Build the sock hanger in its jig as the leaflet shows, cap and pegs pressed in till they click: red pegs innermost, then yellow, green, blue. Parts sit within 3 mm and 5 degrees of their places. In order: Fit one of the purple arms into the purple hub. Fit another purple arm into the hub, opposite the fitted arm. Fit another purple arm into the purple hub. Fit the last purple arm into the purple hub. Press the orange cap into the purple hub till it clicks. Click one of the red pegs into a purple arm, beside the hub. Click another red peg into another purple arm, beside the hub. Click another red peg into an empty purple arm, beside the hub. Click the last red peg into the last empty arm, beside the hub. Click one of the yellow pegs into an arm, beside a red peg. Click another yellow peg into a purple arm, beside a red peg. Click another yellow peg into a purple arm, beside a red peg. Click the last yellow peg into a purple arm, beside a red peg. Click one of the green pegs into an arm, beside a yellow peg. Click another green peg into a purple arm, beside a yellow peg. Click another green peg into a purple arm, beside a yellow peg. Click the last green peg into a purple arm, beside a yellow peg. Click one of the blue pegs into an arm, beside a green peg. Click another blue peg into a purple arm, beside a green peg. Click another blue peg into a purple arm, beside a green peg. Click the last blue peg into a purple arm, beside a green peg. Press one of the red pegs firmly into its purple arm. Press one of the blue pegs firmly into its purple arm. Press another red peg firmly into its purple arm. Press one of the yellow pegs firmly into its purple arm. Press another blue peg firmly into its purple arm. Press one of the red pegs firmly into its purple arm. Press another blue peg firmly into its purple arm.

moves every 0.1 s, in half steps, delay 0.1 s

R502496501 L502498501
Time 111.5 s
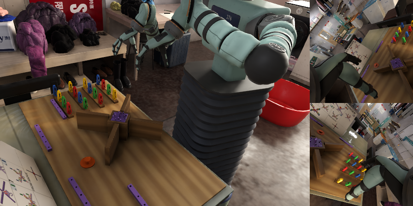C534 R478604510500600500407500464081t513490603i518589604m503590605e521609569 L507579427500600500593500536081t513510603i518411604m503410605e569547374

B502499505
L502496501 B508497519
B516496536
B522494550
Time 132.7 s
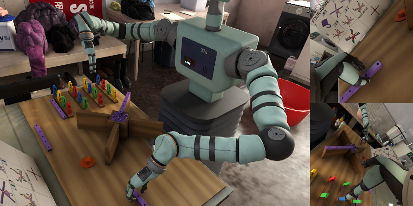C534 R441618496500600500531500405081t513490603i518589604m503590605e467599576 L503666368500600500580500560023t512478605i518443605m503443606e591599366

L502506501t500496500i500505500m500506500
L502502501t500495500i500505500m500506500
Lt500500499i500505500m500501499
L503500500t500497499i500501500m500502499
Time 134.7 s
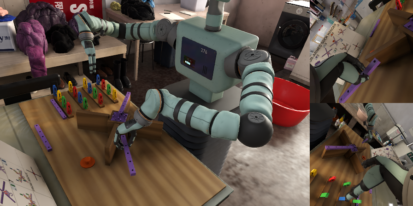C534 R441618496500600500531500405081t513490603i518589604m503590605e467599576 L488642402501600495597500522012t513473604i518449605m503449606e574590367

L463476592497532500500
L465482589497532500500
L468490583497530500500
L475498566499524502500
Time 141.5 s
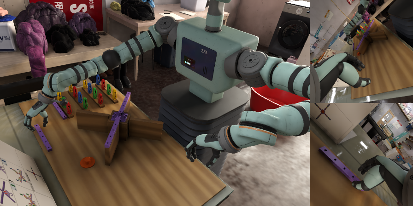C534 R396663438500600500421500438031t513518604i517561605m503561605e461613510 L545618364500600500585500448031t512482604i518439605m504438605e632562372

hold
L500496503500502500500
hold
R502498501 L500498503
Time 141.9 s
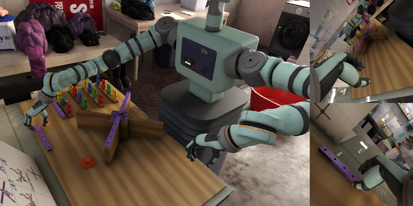C534 R396663439500600500421500438031t513518604i517561605m503561605e461613511 L545618364500600500585500447031t512482604i518439605m504438605e632562372

R502504501
R503510500t500503500i500499500m500497500
R504516501t500505500i500496500m500495500
R503518503m500495500
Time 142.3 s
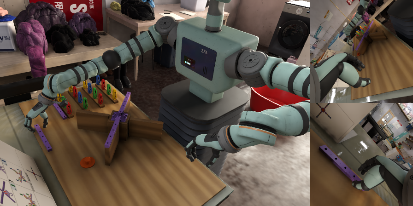C534 R396665438500600500421500438029t513519604i517561605m503560605e461614510 L545618364500600500585500447031t512482604i518439605m504438605e631562372

R500514503t500504500i500496500m500495500
R500508503t500504500i500497500m500495500
R503504503i500497500m500495499
Rt500503500i500497500m500494499
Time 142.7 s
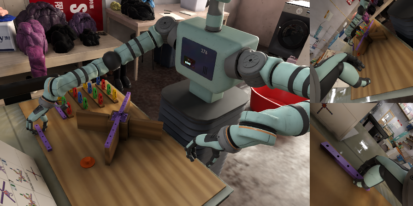C534 R396668438500600500421500438018t513524604i517556605m503553605e462614509 L545618364500600500585500447031t512482604i518439605m504438605e631562372

Rt500504500i500497500m500497500
R500498503t500499500i500497500m500501500
Ri500497501
Ri500496501
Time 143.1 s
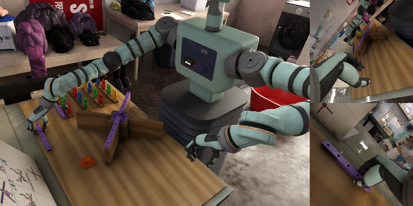C534 R396669438500600500421500438015t513525605i517553605m503552605e462614508 L545618364500600500585500447031t512482604i518439605m504438605e631562372

Ri500495500
Rt500501500
Rt500505499i500496498m500499500
Rt501510498i500494498m500497499
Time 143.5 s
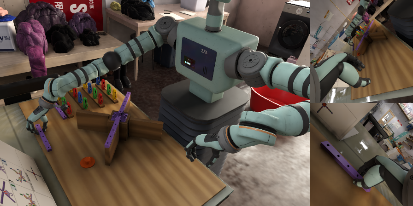C534 R396669438500600500421500438015t513523605i517550606m503552605e462614508 L545618364500600500585500447031t512482604i518439605m504438605e631562372

Rt501513497i500493498
Rt501511497i500493497
Rt501511497i499491497m500497499
R503496503
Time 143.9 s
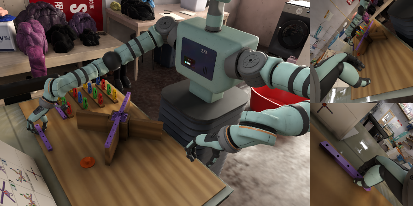C534 R396669438500600500421500438012t513526604i518550606m503551605e462614508 L545618364500600500585500447031t512482604i518439605m504438605e631562372

R503488503
R503478503
R515460505500498500500
R529444506500492500500
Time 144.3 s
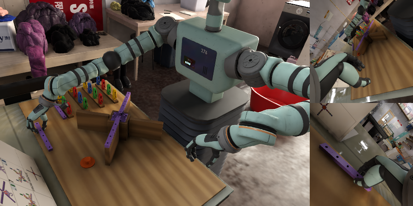C534 R397666438500600500422500438012t513526604i517550606m503551605e462614509 L545618364500600500585500447031t512482604i518439605m504438605e631562372

R553436506498486499500
R573436507498484499500
R584442509498480496500
R590448509498478496500
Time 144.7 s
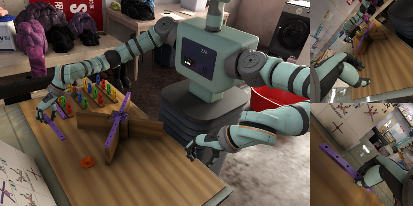C534 R410653439500600499428499430012t513526604i517550606m503551605e461617520 L545618364500600500585501447031t512482604i518439605m504438605e631562372

R591454507498478496500
R594458507500478494500
R597462507501476496500
R598466508501476496500
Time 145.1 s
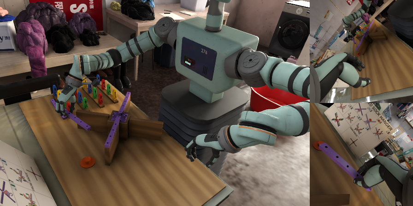C534 R430643440502600498441500419012t513526604i517550606m503551605e461619529 L545618364500600500585501447031t512482604i518439605m504438605e631562372

R598468508500476494500
R600470507500476494500
R600472507500476494500
R601476508500476494500
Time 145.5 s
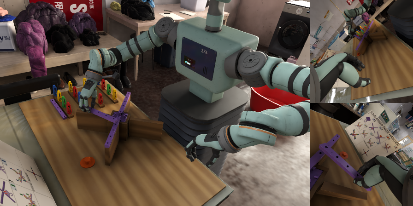C534 R452637442504600499457500410012t513526604i517550606m503551605e461619533 L545618364500600500585500447031t512482604i518439605m504438605e631562372

R601480508500476494500
R601484508500474494500
R601490508501474496500
R601498508501476496500
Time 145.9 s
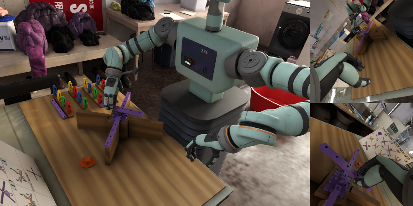C534 R475634443506600499474501403012t513526604i517550606m503551605e461619533 L545618364500600500585500447031t512482604i518439605m504438605e631562372

R593512509501478496500e519524484
R576522507500482497500e525532487
R549522505500488497500
R523520504500494497500
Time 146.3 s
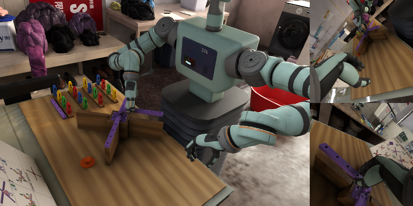C534 R493637444508600500488501401012t513526604i517550606m503551605e464623529 L545618364500600500585500447031t512482604i518439605m504438605e631562372

R509512502
R500506503
R500502503
R500500503
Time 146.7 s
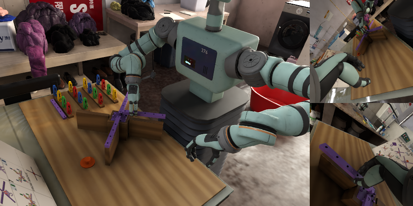C534 R495640444509600501490501401012t513526604i517550606m503551605e466626530 L545618364500600500585500447031t512482604i518439605m504438605e631562372

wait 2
L500496503
hold
R497498503498500496500
R493500502497502492500
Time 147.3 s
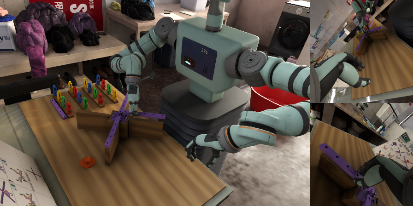C534 R495641444509600501490501401012t513526604i517550606m503551605e466626530 L545618364500600500585500447031t512482604i518439605m504438605e631562372

R490502502496504489500
R495504503497504492500
R500504503
R503502503
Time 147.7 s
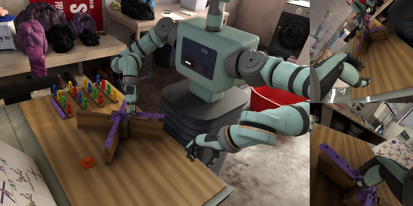C534 R493642444515599498488500401012t513526604i517550606m503551605e468628533 L545618364500600500585500447031t512482604i518439605m504438605e631562372

R503500503
R503500503
R503500503
R503502503500500503500
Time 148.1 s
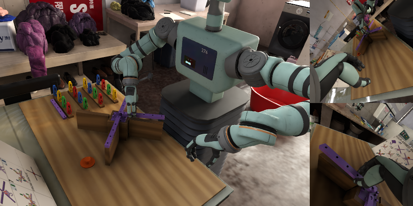C534 R494642444515599498488500401012t513526604i517550606m503551605e468629533 L545618364500600500585500447031t512482604i518439605m504438605e631562372

R502504501502500507500
R502506501501500508500
R502508501501500508500
R502506504501500508500
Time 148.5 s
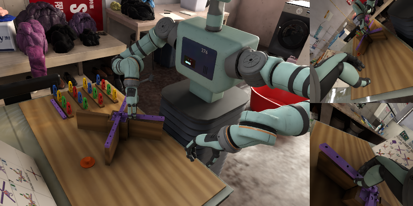C534 R494644444511599498488500401012t513526604i517550606m503551605e469629532 L545618364500600500585500447031t512482604i518439605m504438605e631562372

R502504504500500506500
hold
R500500503
hold
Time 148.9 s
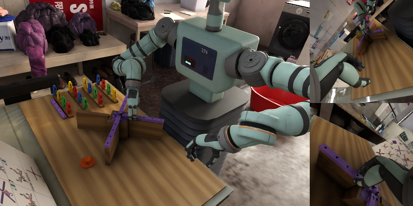C534 R494646444507600499488500401012t512526604i517550606m503551605e469630532 L545618364500600500585500447031t512482604i518439605m504438605e631562372

hold
Rt501510497i500493497
Rt500505499i500497499m500499500
Rt500499500i500501500m500501500
hold
Rt500498500i500501500m500502500
Rt500498500i500502500m500502500
Rt500496500i500504500m500504500
Rt500493500i500510500m500508500
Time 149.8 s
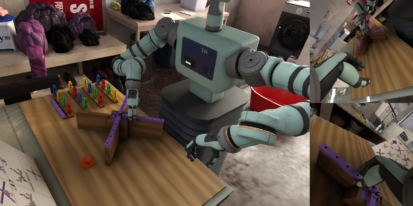C534 R494646444507600499488500401016t512523605i517552606m503553605e469630532 L545618364500600500585500447031t512482604i518439605m504438605e631562372

Rt501495500
hold
hold
hold
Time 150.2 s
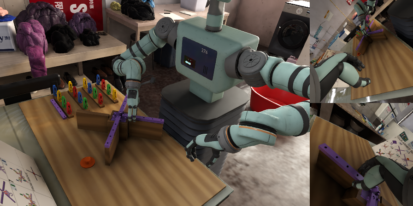C534 R494646444507600499488500401031t513518605i517562606m503561605e469630532 L545618364500600500585500447031t512482604i518439605m504438605e631562372

hold
R500496503i500499499
R500494503
R502482501
R500470503t500502500
R486460507499504502500
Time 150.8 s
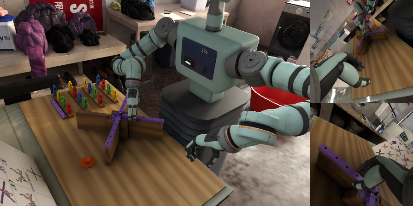C534 R494644444507600499488500401031t513517605i517561605m503561605e468629532 L545618364500600500585500447031t512482604i518439605m504438605e631562372

R467454511500508503500t500507499i500497500m500498500
R443458520502514501500t500501500i500498500e477470520
R421468530500520500500t500503499m500499500e483474538
R410476534500524503500t500498500e485474548
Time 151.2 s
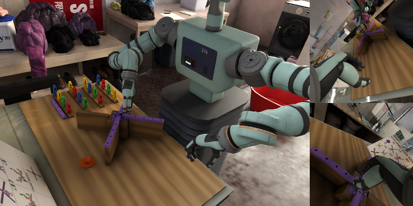C534 R487636446506600499481500402025t513522604i517559605m503559605e464623533 L545618364500600500585501447031t512482604i518439605m504438605e631562372

R405482534500524503500e491478545
R405488534500524503500m500499500
R406496532500524503500
R406500532502524504500
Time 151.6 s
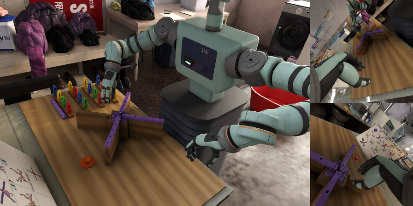C534 R465632454505600498464500407026t513520604i517559605m503559605e461617544 L545618364500600500585500447031t512482604i518439605m504438605e631562372

R406502532503526503500
R406508532502526501500e504498520
R406512532500524503500e507504514
R409518532502524504500e505504510
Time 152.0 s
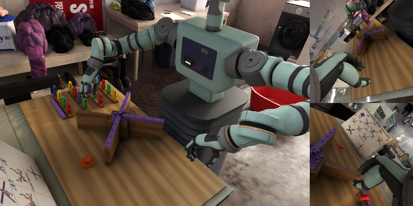C534 R444633460504600498447501415026t513520604i517559605m503558605e461615550 L545618364500600500585500447031t512482604i518439605m504438605e631562372

R412524532502524504500e505506504
R413530531502524504500
R414540529502524504500
R421552527502522504500
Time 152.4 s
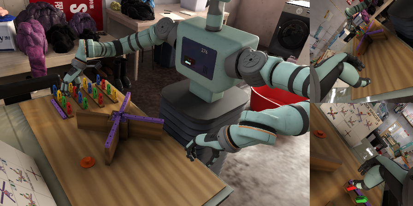C534 R423639467502600499432501427026t513520604i517559605m503558605e462616552 L545618364500600500585500447031t512482604i518439605m504438605e631562372

R431562525500518503500
R449570519500514503500
R468574512500510503500
R485558505
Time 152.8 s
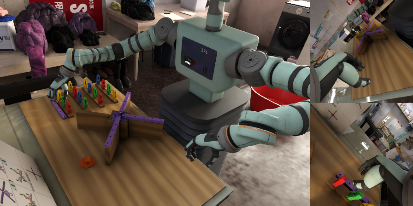C534 R407652472501600500423501437026t513520604i517559605m503558605e464619550 L545618364500600500585500447031t512482604i518439605m504438605e631562372

R499536502
R503520500
R503508500502500501500
R503502500
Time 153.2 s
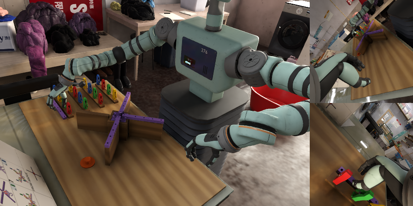C534 R405662473500600500421500438026t513520604i517559605m503558605e466623548 L545618364500600500585500447031t512482604i518439605m504438605e631562372

R502500501
hold
hold
hold
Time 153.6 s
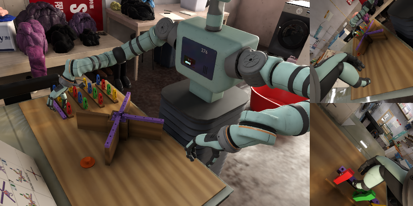C534 R405663473500600500421500438026t513520604i517559605m503558605e466623548 L545618364500600500585500447031t512482604i518439605m504438605e631562372

hold
hold
R501496498
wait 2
R502498501
R500502503
R500506503
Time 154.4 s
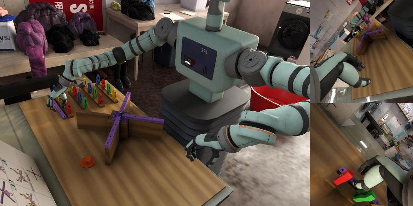C534 R405663473500600500421500438026t513520604i517559605m503558605e466623548 L545618364500600500585500447031t512482604i518439605m504438605e631562372

R500508500
R499508502
R500508503
R502508501
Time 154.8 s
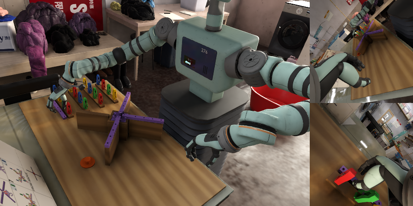C534 R405665473500600500421500438026t513520604i517559605m503558605e466624547 L545618364500600500585500447031t512482604i518439605m504438605e631562372

R502506501
R500502503
R500502503
R500502500
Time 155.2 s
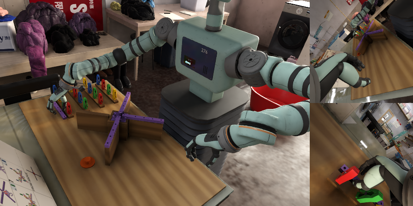C534 R405667473500600500421500438025t513521604i517559605m503558605e467624547 L545618364500600500585500447031t512482604i518439605m504438605e631562372

R498504499t499499501
R496504499
R496506499t500499500i500498500m500497500
R496510499i500497501m500496501
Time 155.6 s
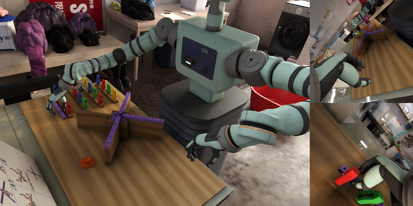C534 R404667472500600500421500438027t513519605i517559605m503558605e466624546 L545618364500600500585501447031t512482604i518439605m504438605e631562372

Ri500496501m500496501
R499500502t500501500i500495500m500495500
R500500503t500500501i500493499m500494499
Ri500494499m500494499
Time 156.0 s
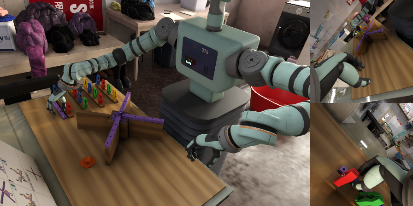C534 R404667472500600501421501438024t513517604i517555606m503553606e466624545 L545618364500600500585501447031t512482604i518439605m504438605e631562372

Rt500501500i500495500m500495500
Ri500496500m500496500
Ri500496500m500495500
Ri500495500m500495500
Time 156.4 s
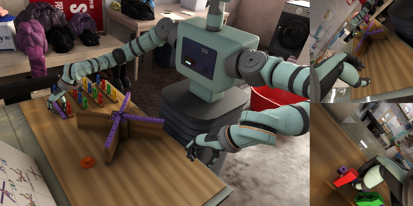C534 R404667472500600501421500438018t513517605i517548605m503547605e466624546 L545618364500600500585501447031t512482604i518439605m504438605e631562372

Ri500496500
Rt500505500i500500499m500500499
Rt500509499i500498499m500500499
Rt500510499i500499499
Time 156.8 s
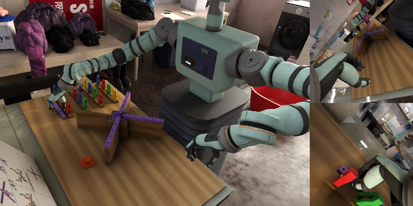C534 R404667472500600501421500438013t513517605i517543605m503542605e466624546 L545618364500600500585500447031t512482604i518439605m504438605e631562372

Rt500511498i500496499m500498500
Rt500506499i500497499
R502498501t500502500i500499500m500499500
R502496501t500499500i500502500m500501499
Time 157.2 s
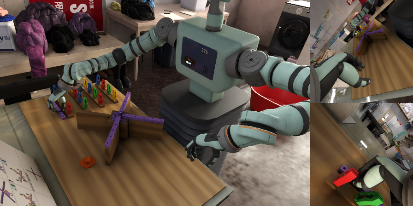C534 R404667472500600501421500438007t513522604i517541604m503542605e466624546 L545618364500600500585500447031t512482604i518439605m504438605e631562372

R503496503t500497500i500503500m500502499
R506494505t500497500i500504501m500503500
R508494507t500496500i500504501m500504501
R508496507t500494500i500511501m500511501
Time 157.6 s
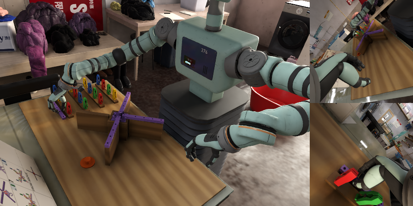C534 R404667472500600500421500438012t513520604i517544604m503544604e466624547 L544618364500600500585500447031t512482604i518439605m504438605e631562372

Rt500495500i500513500m500513500
Rm500510500
Rt500495500i500506500
R500498503m500502501
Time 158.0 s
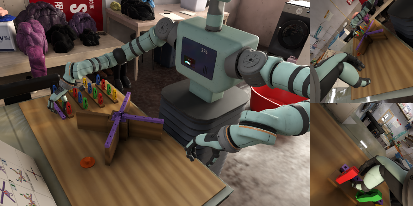C534 R405666473500600500421500438028t513516604i517556605m503556605e467624547 L545618364500600500585500447031t512482604i518439605m504438605e631562372

Rt500497501
hold
Rt500499501
R502498501
Rt500502500m500498500
R501498498t500507500i500498501
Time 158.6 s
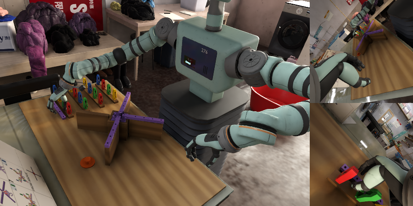C534 R405666473500600500421500438032t513514605i517558605m503558606e467624547 L545618364500600500585500447031t512482604i518439605m504438605e631562372

R503498497
R503498497t500507500i500498500
R501498496
hold
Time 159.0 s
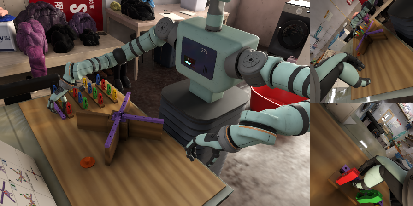C534 R405666472500600501421500438024t512520605i517556606m503557605e467624547 L545618364500600500585500447031t512482604i518439605m504438605e631562372

hold
hold
hold
R503498503
R502502504
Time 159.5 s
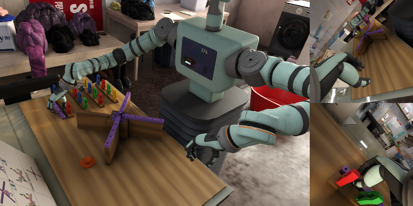C534 R405666472500600500421500438022t513522605i517556605m503557605e467624547 L545618364500600500585500447031t512482604i518439605m504438605e631562372

R500502503
R500502500
hold
R498498499
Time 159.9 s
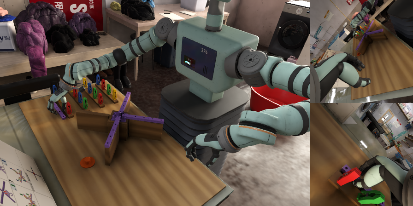C534 R405667472500600500421500438022t513522605i517556605m503557605e467625546 L545618364500600500585500447031t512482604i518439605m504438605e631562372

R497498497
R497498497
R496498499
R496498499t500500499
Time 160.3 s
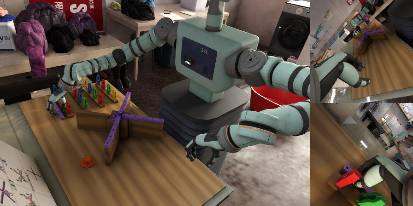C534 R405667471500600500421500438022t513522605i517556605m503557605e466625545 L545618364500600500585500447031t512482604i518439605m504438605e631562372

R498498499
hold
hold
R502498501
R502500501500502500500
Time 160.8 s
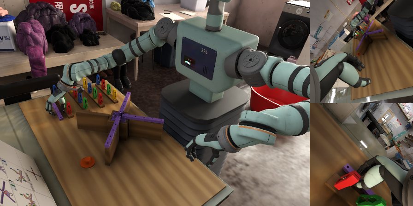C534 R404668471500600500421500438022t513522604i517556605m503557605e466624545 L545618364500600500585500447031t512482604i518439605m504438605e631562372

R503502503500504500500
R505502504500504500500
R505502504499504502500
hold
